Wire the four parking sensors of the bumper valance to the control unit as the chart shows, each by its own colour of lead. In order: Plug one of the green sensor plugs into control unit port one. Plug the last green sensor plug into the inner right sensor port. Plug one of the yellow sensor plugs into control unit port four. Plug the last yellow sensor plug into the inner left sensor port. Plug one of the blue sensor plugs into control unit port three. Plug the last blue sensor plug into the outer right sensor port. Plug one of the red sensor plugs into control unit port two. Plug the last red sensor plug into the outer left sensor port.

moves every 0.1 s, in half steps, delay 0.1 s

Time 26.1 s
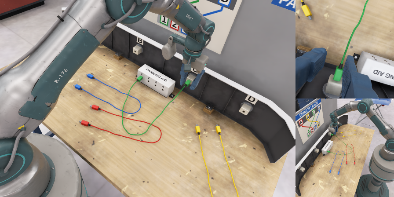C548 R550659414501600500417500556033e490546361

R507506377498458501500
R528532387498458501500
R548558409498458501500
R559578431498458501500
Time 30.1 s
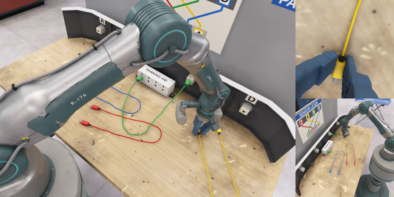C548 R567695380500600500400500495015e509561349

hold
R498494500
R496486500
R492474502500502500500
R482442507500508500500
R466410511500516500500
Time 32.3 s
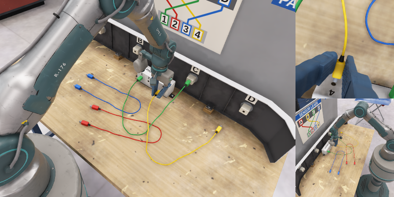C548 R524687422500600500421500562015e483552372

hold
R499500498
hold
hold
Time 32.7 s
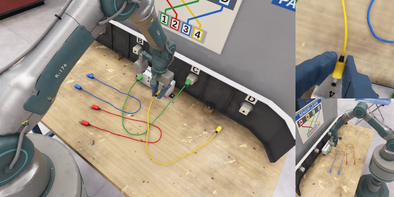C548 R524688423500600500421500561015e484552372

hold
hold
R500498497
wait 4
R501498502
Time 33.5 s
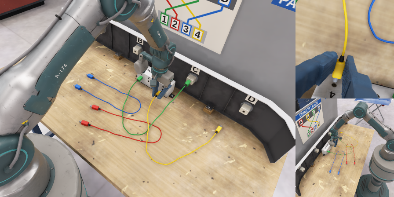C548 R525688423500600500421500561015e484552372

R502498503
R501496504
R502496506
R505496506
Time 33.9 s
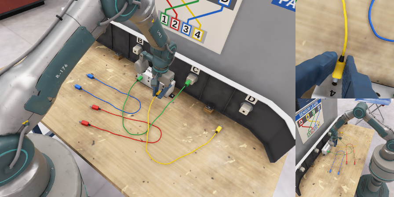C548 R525688424500600500421500561015e484553373

R506498508
R506498508
R507498509
R507498509
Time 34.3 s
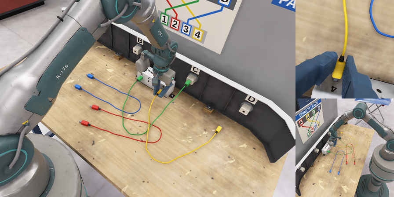C548 R527688425500600500421500561015e484554374

R509498511
R510498513
R512498516
R514498517
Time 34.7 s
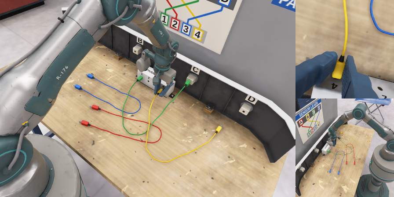C548 R527688426500600500421500562015e485556374

R512498516
R500498500500500500500
R500498500502500499500
hold
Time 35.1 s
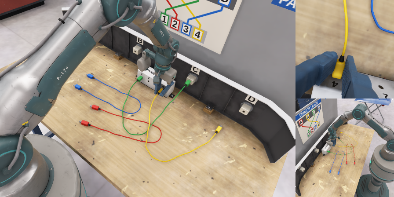C548 R528688427500600499421500562015e485556374

hold
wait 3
R499498498502500499500
R498498497
R496498495
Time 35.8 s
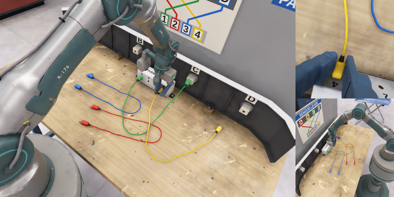C548 R528688427500600500421500561015e485555374

hold
hold
R499496498
hold
hold
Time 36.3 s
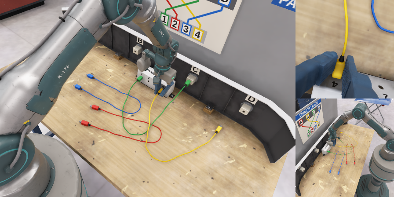C548 R528688427500600500421500561015e485555374

hold
R498496497502500499510
R498496497502500499507
R498496497500500500500
hold
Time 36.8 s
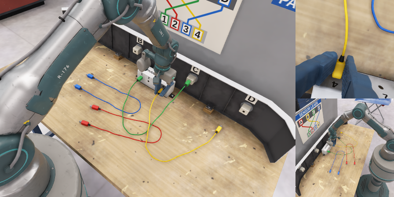C548 R528688427500600501421500561015e485555374

R499496498
R495490496
R490474487500500500511
R489446470500498500500
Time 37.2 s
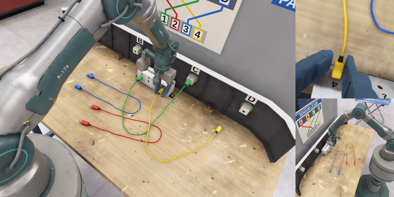C548 R527687426500600500421500561022e484554374

R501426449500492500500
R527422426500482500500
R551432415498474501500
R569446410498472501500
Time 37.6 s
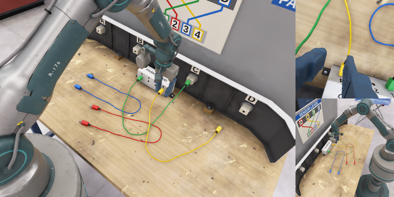C548 R528674416501600501417500556033e482543365

R581462414498472501500
R591478420497472499500
R602496430497470499500
R608514441497470499500
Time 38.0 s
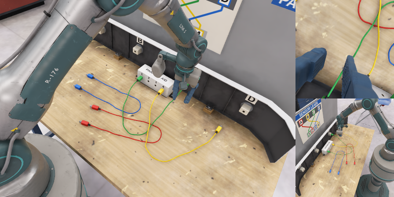C548 R545665399500600501407500537033e488539353

R610530450497470499500
R610540455499472498500
R606548459500472498500
R597558464500472498500
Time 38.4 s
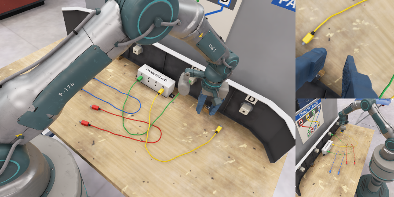C548 R569671388499600500401499516033e502551348

R581562471500474498500
R555558481500482498500
R530544490500490496500
R512524496500496496500
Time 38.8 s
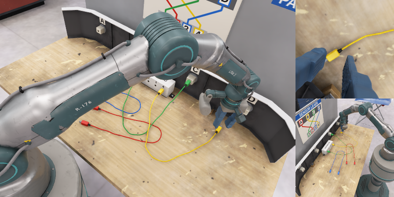C548 R587684381498600500400498497033e514568346

R502508498
hold
R498498500
hold
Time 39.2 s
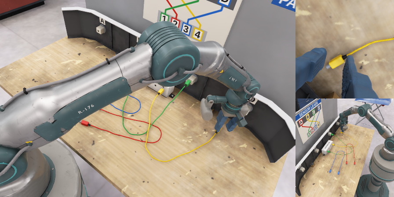C548 R589688381499600500400499496033e516572346

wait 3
R496496500
R496496502
hold
hold
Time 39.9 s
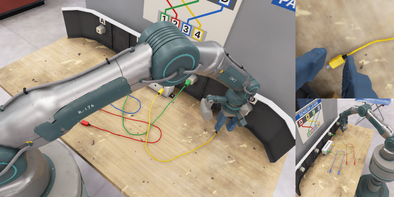C548 R589688381500600500400500496033e516572346

hold
R496498500500510500500
R496498502500522500500
R496498504500540500500
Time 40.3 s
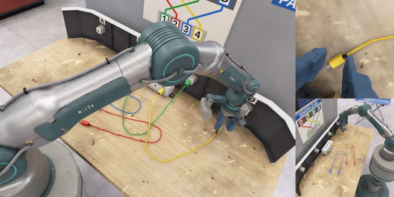C548 R589688381500600500400500501033e516572346

R496498504500556500500
R495500505500564498500
R495500505500564498500
R495498504500554500500
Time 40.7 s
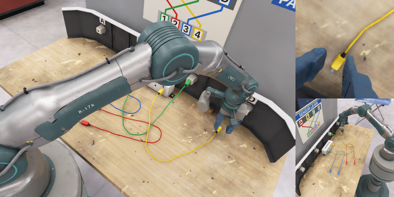C548 R588688382500600500411500546033e515572347

R496498505500540500500
R496500505502522499500
R495500506502508499500
hold
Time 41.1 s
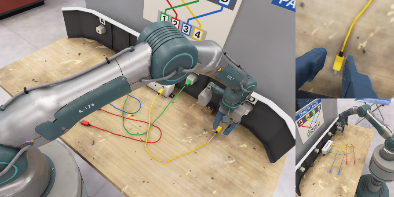C548 R588689383500600500422500562033e515572348

hold
hold
R497502500
R497510500
R497518500
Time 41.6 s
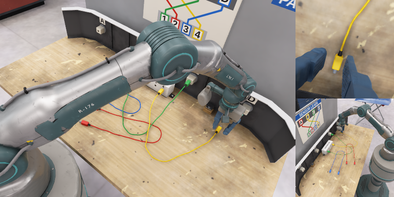C548 R588689384500600500422500563033e515573348

R497522500500500500500
R497518500
R497510500
R499504498
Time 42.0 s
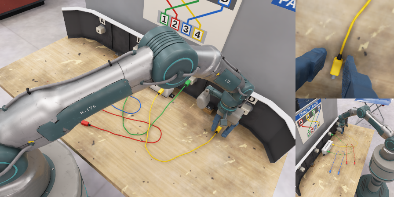C548 R588694384500600500422500563033e516576348

R500502497
R502502496
hold
hold
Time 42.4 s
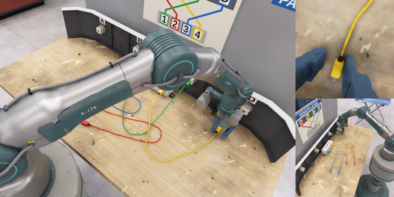C548 R589695383500600500422500562033e517577348

R496498498500500500467
hold
hold
hold
hold
